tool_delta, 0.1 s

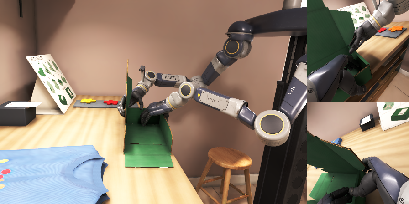R -76 261 927, 23 47 -85, -96 27 -10, 65, tips 16 7 125, 21 86 125, 4 87 125, -12 88 121, -28 89 109. L 28 309 911, -6 93 37, 98 12 -15, 64, tips 14 -7 124, 21 -85 125, 4 -87 125, -12 -87 122, -28 -89 109. Base. Camera 331, 2 23 97, 100 -7 0

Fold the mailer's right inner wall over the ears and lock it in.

R486502508496501493499t499501500i500500500m500499500r499498500l500500500 L500500500500500500501t500500500i500499500m500500500r500500500l500500500 B500500500
